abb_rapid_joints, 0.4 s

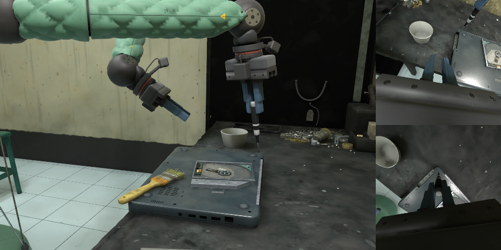R joints 88 7 -85 38 83 -81 148, 1106 -39 142, 15 6 -99, 88 -46 11, 14. L joints 104 21 -124 101 36 -67 -67, 912 22 99, 81 11 -58, 14 -99 0, 16. Torso joints 538. Camera 1162 -847 292, -26 94 -24, 96 27 0
T_ROB_R: MoveAbsJ [87.7,7.1,-84.9,37.6,83.0,-81.1,147.8], vmax, fine, tool0;
T_ROB_R: g_MoveTo 14.5;
T_ROB_L: MoveAbsJ [104.1,20.5,-124.2,101.0,36.4,-67.1,-67.4], vmax, fine, tool0;
T_ROB_L: g_MoveTo 16.5;
Set_torso [537.9];

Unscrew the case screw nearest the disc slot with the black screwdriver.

T_ROB_R: MoveAbsJ [86.8,7.0,-83.5,37.5,81.3,-81.2,156.3], vmax, fine, tool0;
T_ROB_R: g_MoveTo 0.1;
T_ROB_L: MoveAbsJ [104.0,20.5,-124.3,100.9,36.5,-67.1,-67.4], vmax, fine, tool0;
